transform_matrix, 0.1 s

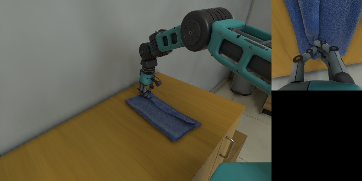R 596 323 32, 0 9 -100, -61 79 7, 2, tips 0 -7 122, 19 1 122, 0 10 125, -19 3 122. Camera -92 342 509, 83 4 -55, 2 -100 -4
matrix: -0.789 -0.614 -0.004 0.596 -0.612 0.786 0.085 0.323 -0.050 0.070 -0.996 0.032; gripper: 0.002; thumb: 0.000 -0.007 0.122; index: 0.019 0.001 0.122; middle: 0.000 0.010 0.125; ring: -0.019 0.003 0.122

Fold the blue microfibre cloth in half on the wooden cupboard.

matrix: -0.792 -0.608 0.053 0.596 -0.609 0.793 -0.018 0.322 -0.031 -0.046 -0.998 0.034; gripper: 0.040; thumb: 0.000 -0.032 0.122; index: 0.019 0.026 0.123; middle: 0.000 0.028 0.123; ring: -0.019 0.030 0.123
